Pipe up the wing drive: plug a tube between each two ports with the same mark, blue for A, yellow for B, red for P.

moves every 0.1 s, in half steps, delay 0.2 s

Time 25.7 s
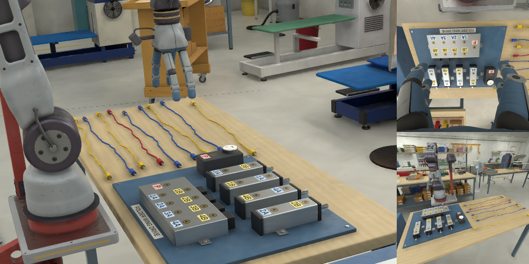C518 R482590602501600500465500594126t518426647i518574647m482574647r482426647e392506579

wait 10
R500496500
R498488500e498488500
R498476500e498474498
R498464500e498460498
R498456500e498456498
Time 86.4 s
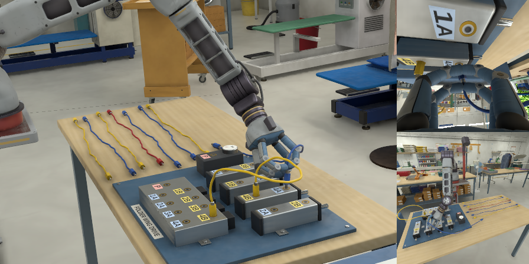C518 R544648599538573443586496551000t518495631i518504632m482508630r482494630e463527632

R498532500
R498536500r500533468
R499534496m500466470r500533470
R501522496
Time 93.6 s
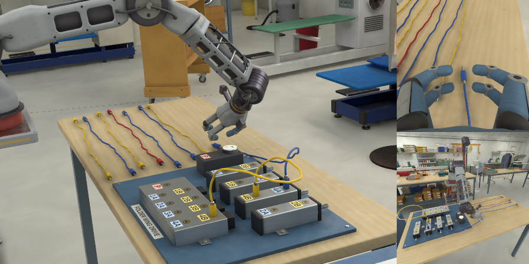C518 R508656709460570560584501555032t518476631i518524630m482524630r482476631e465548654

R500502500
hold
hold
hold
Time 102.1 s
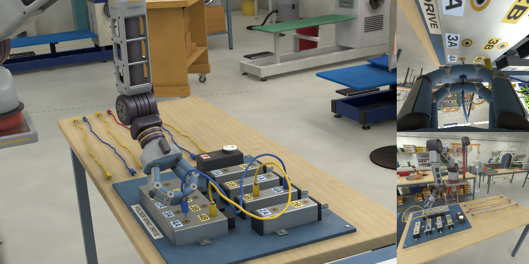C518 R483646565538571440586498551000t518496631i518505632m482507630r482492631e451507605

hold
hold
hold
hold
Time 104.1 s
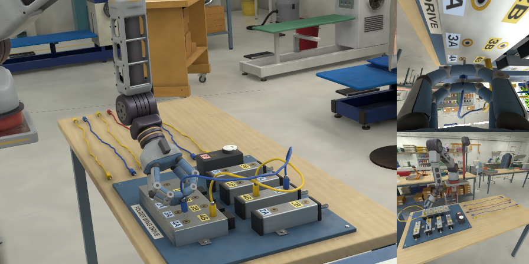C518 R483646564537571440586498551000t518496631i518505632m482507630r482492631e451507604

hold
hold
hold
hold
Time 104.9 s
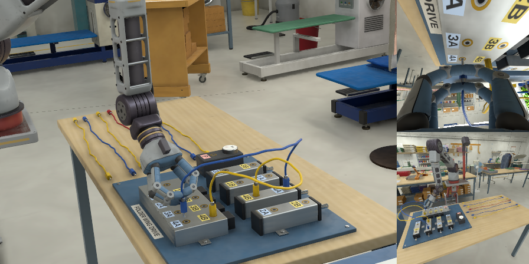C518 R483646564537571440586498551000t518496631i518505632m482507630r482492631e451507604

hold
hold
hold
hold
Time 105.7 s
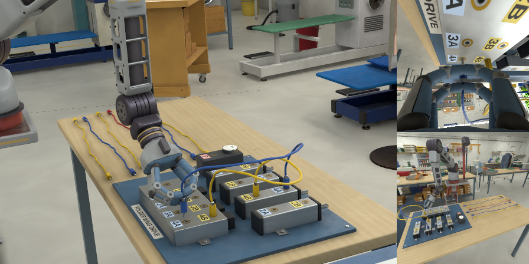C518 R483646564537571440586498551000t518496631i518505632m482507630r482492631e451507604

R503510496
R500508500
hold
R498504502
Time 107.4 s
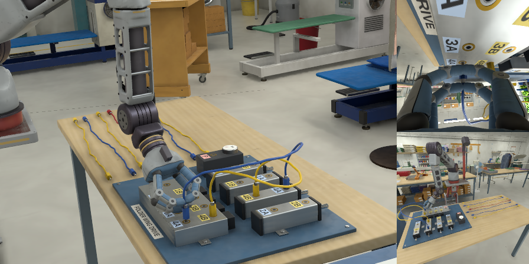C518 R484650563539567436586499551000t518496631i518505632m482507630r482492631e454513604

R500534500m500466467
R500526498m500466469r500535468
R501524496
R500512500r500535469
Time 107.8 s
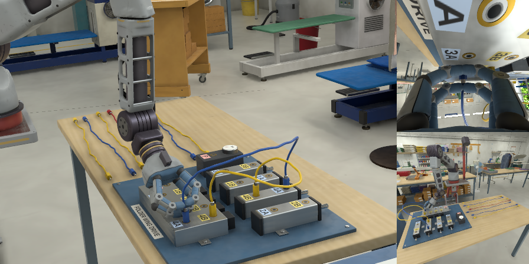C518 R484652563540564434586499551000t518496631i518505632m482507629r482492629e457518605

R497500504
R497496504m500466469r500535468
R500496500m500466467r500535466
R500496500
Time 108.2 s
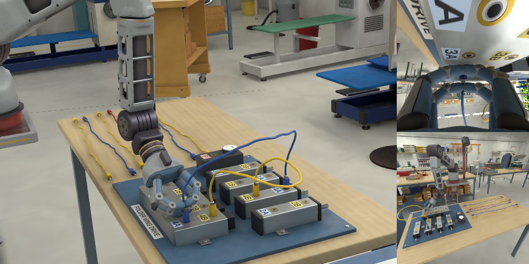C518 R483652563540564435586499551000t518496631i518505632m482507630r482492630e456517605

hold
hold
Rm500466466
hold
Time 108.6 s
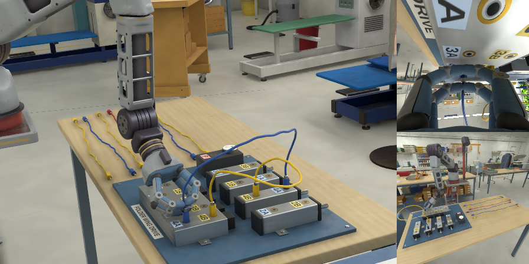C518 R483651563539565435586499551000t518496631i518505632m482507631r482492631e456516605

hold
hold
hold
hold
hold
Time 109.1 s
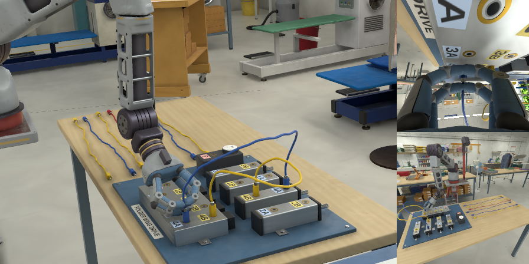C518 R483651563539565435586499551000t518496631i518505632m482507631r482492631e456516605

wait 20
R500500500i500464463m500466467r500534466
Rt500515485i500474475m500475478r500526477
R500502500t500497496i500497493m500497494r500504494
R497500504t500482500i500517499m500514500r500486500
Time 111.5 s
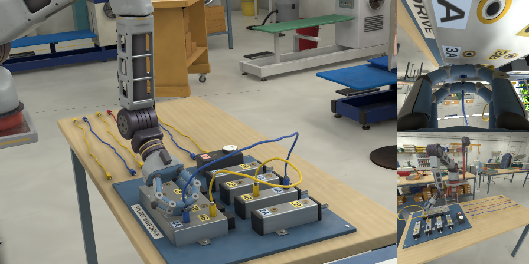C518 R483652563540565435586499551000t518496631i518505632m482507630r482492631e456516605

R491486514t500482502i500520501m500518500r500482500
R481468531t500486502i500517502m500518501r500482500
R472450547m500508501r500492501
R463438560500502502500i500503500m500501500r500499500
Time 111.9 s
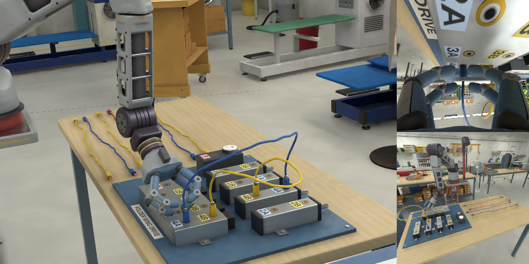C518 R482649566540565435586499551027t518478631i518521631m482523630r482477630e455513607

R456426573498504510500
R451420582497506516500m500499500
R445414587496508520500
R445414589495510524500
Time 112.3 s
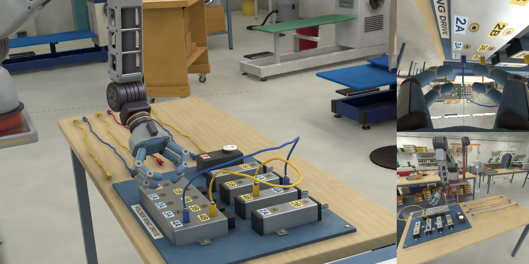C518 R473634580535566434587504549032t518476631i518524630m482524630r482476630e447498622

R450418596494506529500
R457428601493498535500
R479456604489478545500
R501486602487458552500
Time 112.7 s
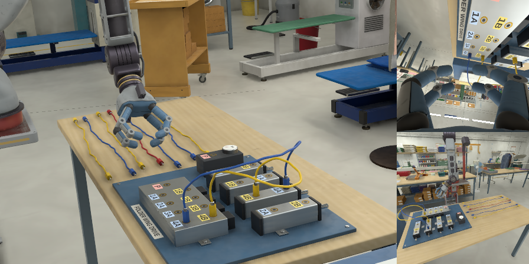C518 R463619597522568430587520546032t518476631i518524630m482524630r482476630e435485636

R519514598484444558500
R524526591484442556500
R529536590484442556500
R529536588486440556500
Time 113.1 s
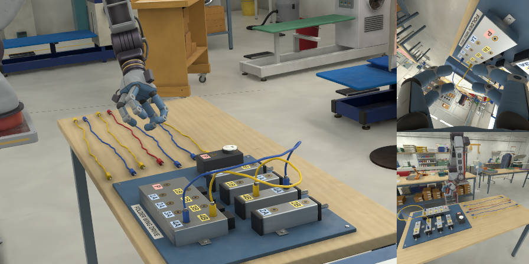C518 R463617617518568429556552565032t518476631i518524630m482524630r482476630e428482651

R533534588486440556500
R533530588484440556500
R535524589483440554500
R535516589483440554500
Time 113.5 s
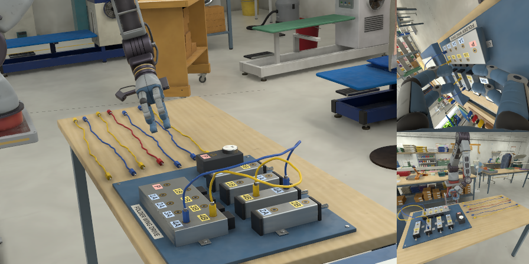C518 R471625638521569430495572569032t518476631i518524630m482524630r482476630e432492668

R539508590483440554500
R541502590481440553500
R539506588481442553500
R538512585481446551500
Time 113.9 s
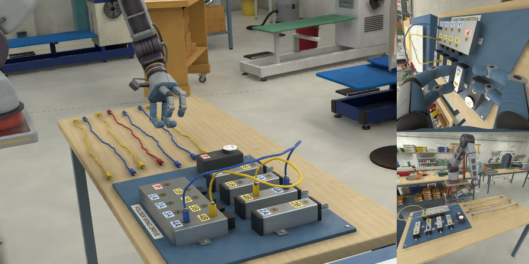C518 R478627654524568431448569550032t518476631i518524630m482524630r482476630e432497675

R536526581482450547500
R535538577485452542500
R533548570486456538500
R530552563486460536500
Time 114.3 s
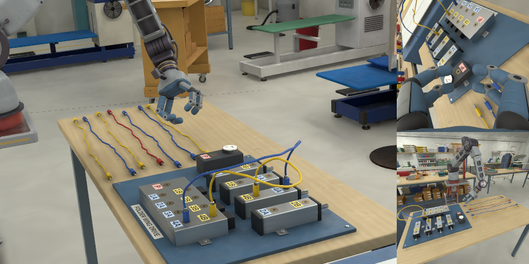C518 R486632674526568431412546512032t518476631i518524630m482524630r482476630e433507686

R527556559487464532500
R524558552488468528500
R521558547489470524500
R521558547491472523500
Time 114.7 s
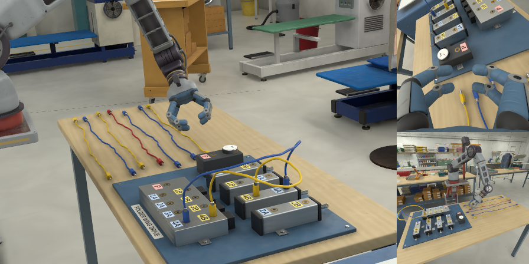C518 R492643686527568432404523485032t518476631i518524630m482524630r482476630e436521694

R519556545491474523500
R518552540492476521500
R514540531492480517500
R510528522496486511500
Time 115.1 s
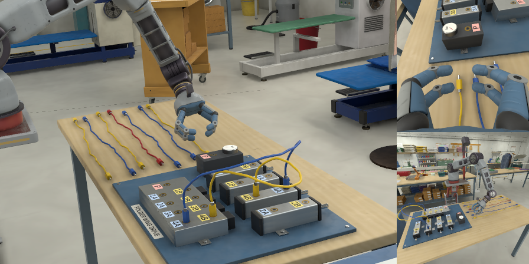C518 R495654694529568432406508468032t518476631i518524630m482524630r482476630e437532698

R505516513499492506500
hold
R502500502
hold
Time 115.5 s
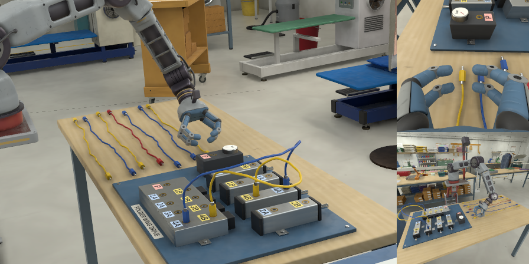C518 R497659698530568433409500459032t518476631i518524630m482524630r482476630e437540701

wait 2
R500504500500504500500t500503500i500497500m500497500r500503500
R500508500500506500500t500505500i500495500m500495500r500505500
R500510498500506500500i500495500
R500508498500506500500t500503500i500495500m500495500r500505500
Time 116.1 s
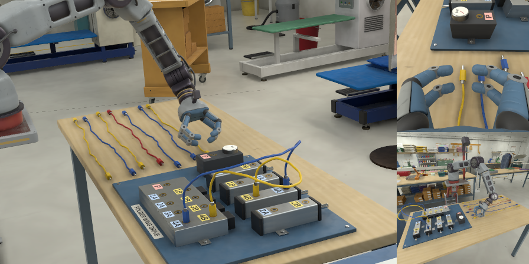C518 R497659698529568433408500461029t518477631i518522630m482523630r482477630e438541701

R502506500t500502500i500495500m500495500r500505500
R500506500t500503500
R500512500500502500500t500503500m500497500r500503500
R500520500t500500499i500497499m500498499r500502499
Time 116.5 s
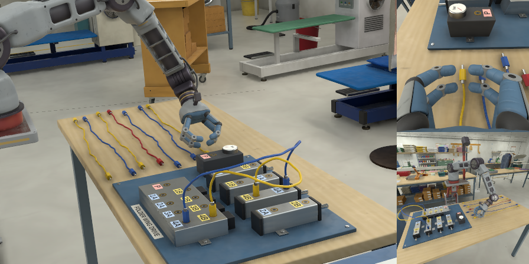C518 R498661698526568432407500464018t518482631i518516630m482516630r482484630e438543701

R500524500t500505496i500490495m500490495r500510495
R500520500t500502500i500500501m500500501r500500501
R500512500t500504499i500496498m500495498r500505498
Rt500499502i500505502m500504502r500496502
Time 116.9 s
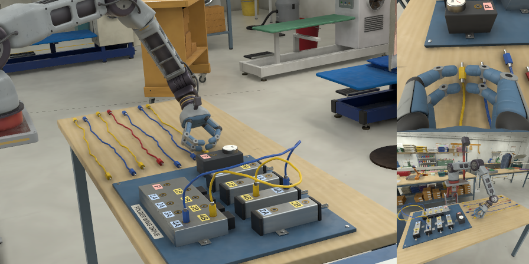C518 R497664698526568431406500465008t518486628i518510628m482511628r482489628e439547701

hold
Ri500504502m500504502r500496502
Rt500502500i500499501m500499501r500501501
Rt500506501i500496501m500496501r500504501
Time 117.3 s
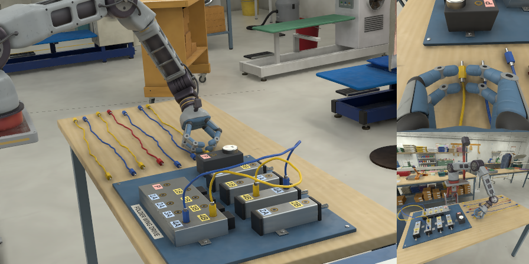C518 R497666698526568431406500465012t518486630i518514630m482513630r482487630e439548701

Rt500506500i500495500
Rt500505500i500495500m500495500r500505500
Rt500504500i500495500m500495500r500505500
Rt500503500i500495500m500495500r500505500
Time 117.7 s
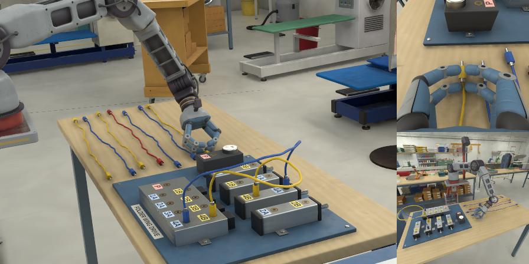C518 R497665698526568431406500465003t518491631i518510631m482510631r482490631e439548701

Rt500504500i500495500m500494500r500506500
Rt500504500i500494500m500493499r500507499
Rt500505499i500494499m500498498r500502498
Rt500501498i500497498m500496497r500504497
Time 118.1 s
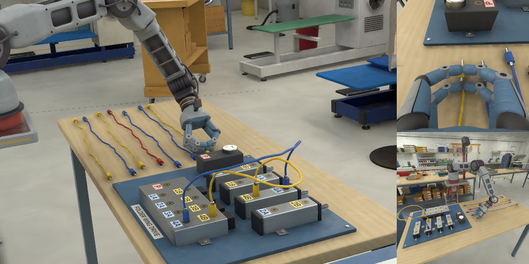C518 R497665698526568431406500465000t518494632i518507632m482508633r482492633e439548701

Rt500508494i500487491m500485491r500515491
Rt500516486i500475479m500474480r500526480
Rt500524479i500467467m500465466r500535466
Rt500524477i500466463m500464462r500536462
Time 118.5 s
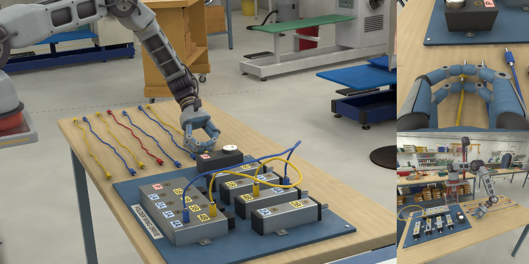C518 R497665698526568431406500465000t518495631i518506632m482507632r482493632e439548701

Rt500518483i500472473m500470471r500530471
R500498500t500500494i500492490m500490489r500510489
Rt500484500i500514499m500512498r500488498
Rt500481502i500519501m500517499r500483499
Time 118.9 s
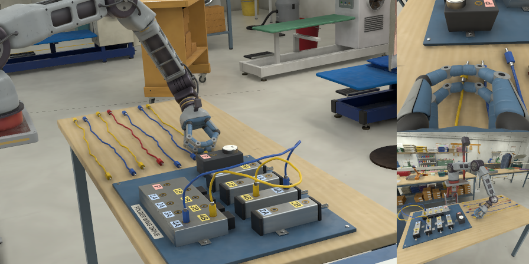C518 R497665698526568431406500465000t518496630i518505631m482507632r482493632e439548701

Ri500518503m500519501r500481501
Rm500510501r500490501
Rt500498500m500503500r500497500
hold
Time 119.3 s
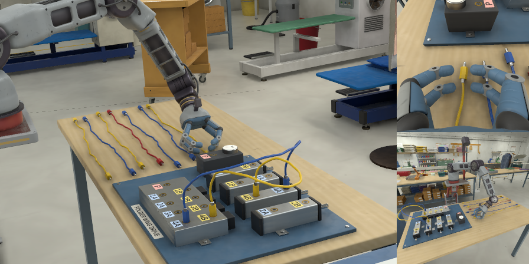C518 R497665698526568431406500465028t518477631i518521630m482524630r482476630e439548701

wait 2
R500498500
R500496500
R500492500
R500486500
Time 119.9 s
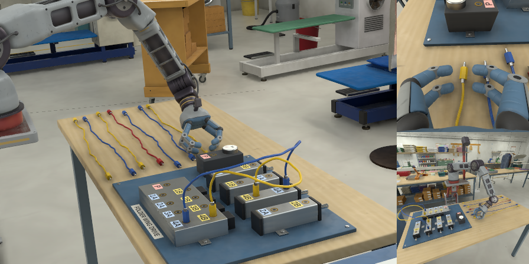C518 R497665698526568431406500465032t518476631i518524630m482525630r482475630e439548701

R500480500
R500476500
R502476502
R502478502
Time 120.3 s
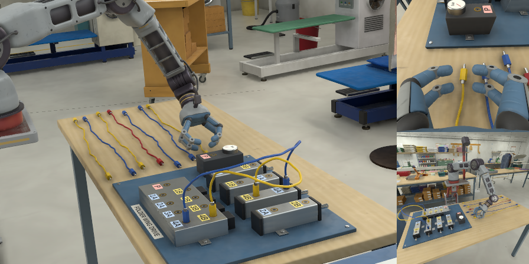C518 R497662698526568431406500465032t518476631i518524630m482525630r482475630e439545701

R502484500
R502492500
hold
hold
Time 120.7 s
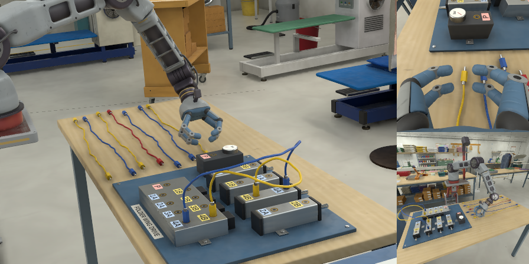C518 R498658698526568432406500465032t518476631i518524630m482525630r482475630e438541700

R498506500500506500500t500503500i500499500
R498510500500512500500t500507500i500496500m500496500r500504500
R498512500498514502500t500506500i500495500m500492500r500508500
R498508502498514500500i500495500m500496500r500505500
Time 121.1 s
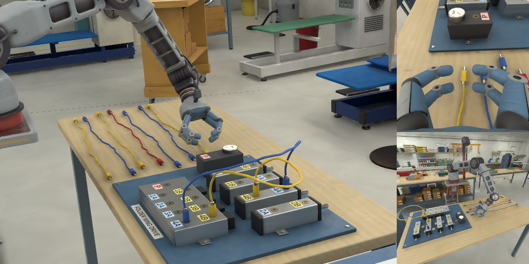C518 R498659698524568431406500467029t518478631i518523630m482525630r482475630e438542700

R500508500500510500500i500495500m500495500r500505500
R500506500500506500500t500501500i500496500m500496500r500504500
R500516498t500502500i500497500
R500526500t500500499i500497499m500497499r500503499
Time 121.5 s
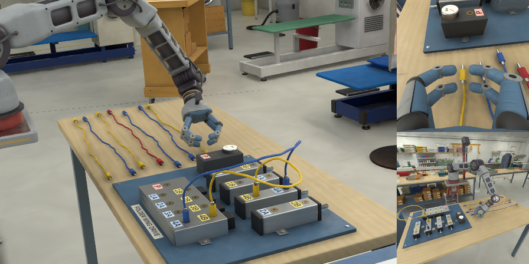C518 R497660698518568429403500475018t518483631i518517630m482518630r482482630e440547700

R500528500t500506496i500488494m500489494r500511494
R500522500t500501500i500500501m500499500r500500501
R500512500t500504499i500495498m500495498r500505498
R500504500t500498502i500506503m500505503r500495503
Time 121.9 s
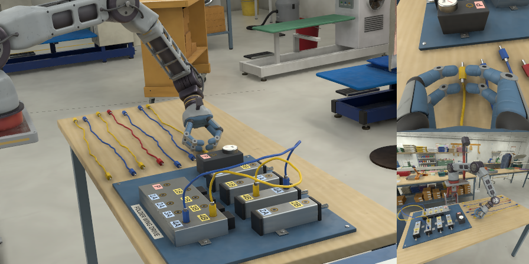C518 R497665698517567428403499476007t518486628i518510628m482510627r482490627e440551700

hold
hold
Rt500502501i500499501m500499501r500501501
Rt500506500i500495500m500496500r500504500
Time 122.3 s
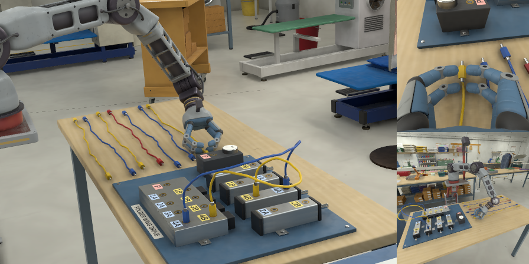C518 R497666698517568428403499476013t518485630i518514630m482514630r482486630e440552701

Rt500506500m500496500r500504500
Rt500505500i500495500m500495500r500505500
Rt500503500i500495500m500496500r500504500
Rt500503500i500495500m500496500r500505500
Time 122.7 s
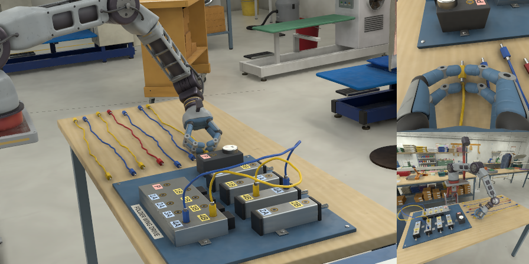C518 R497666698517568428403499476003t518491630i518510631m482511630r482489630e440552701

Rt500504500i500495500m500495500r500505500
Rt500504500i500494500m500495500r500505500
Rt500505499i500494499m500494499r500506499
Rt500506499i500494498m500499499r500501499
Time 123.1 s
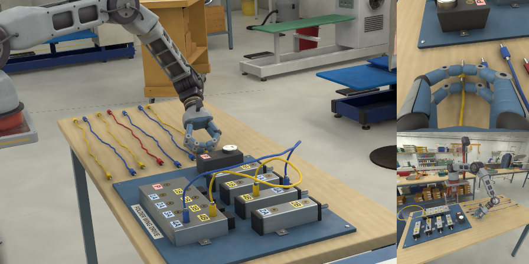C518 R497666698518568428403500476000t518494632i518506633m482508632r482492632e440552701

Rt500504497i500492495m500493496r500507496
Rt500512490i500480485m500481487r500519487
Rt500520482i500469472m500470475r500530475
Rt500525476i500464461m500465464r500536464
Ri500465462
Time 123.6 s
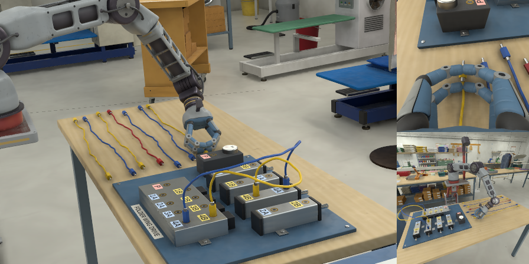C518 R497666698517568428403499476000t518495631i518505632m482508631r482492631e440552701

Ri500465463m500465465
Rr500535465
hold
hold
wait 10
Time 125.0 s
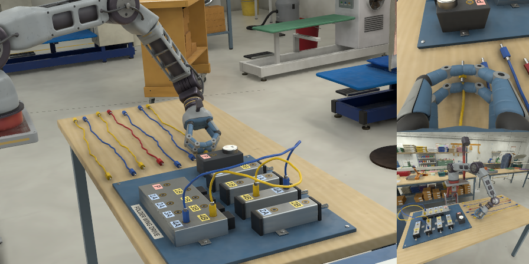C518 R497666698518568428403500476000t518496631i518505631m482507631r482493631e440552701

R500492500
R500478500
R500452500
R500430498501502496500
R505404487505512485500
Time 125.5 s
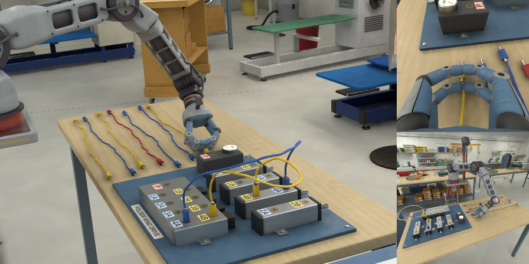C518 R497663698518568428403500476000t518496631i518505631m482507631r482493631e440551700

R510388471510524473500
R513378456512536460500
R515380446514544450500
R518394442518548444500
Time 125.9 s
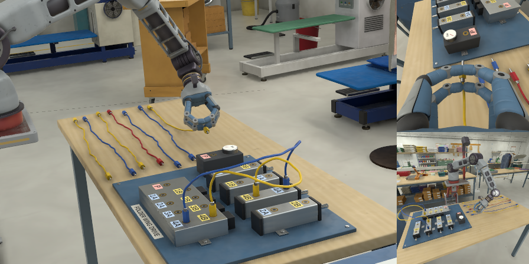C518 R499640693519569430402518491000t518496631i518505631m482507631r482493631e438527695

R520410441520550443500
R520434443520552441500
R520454443522554441500
R520478445522552443500
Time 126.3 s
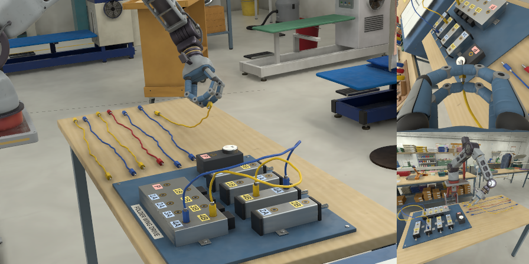C518 R503621681523570432420554528000t518496631i518505631m482507631r482493631e436509684

R521492445522552443500
R525502446524552444500
R525506446524552444500
R527508448526554444500
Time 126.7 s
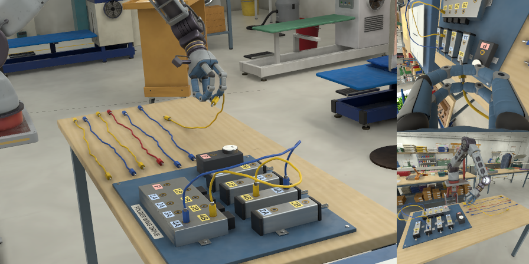C518 R507618671526570434457570557000t518496631i518505631m482507631r482493631e436504678

R529510449526554444500
R531508447528552444500
R531508449527552446500
R533508450527552446500
